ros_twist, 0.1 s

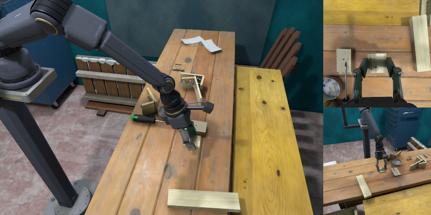R 681 -14 83, 37 2 -93, 5 -100 0, 48. Camera 732 -516 668, -21 72 -66, 97 24 -5

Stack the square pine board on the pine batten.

twist: {linear: {x: 0.069, y: -0.200, z: 0.004}, angular: {x: 0.00, y: 0.01, z: 0.16}}
gripper: {position: 0.038}
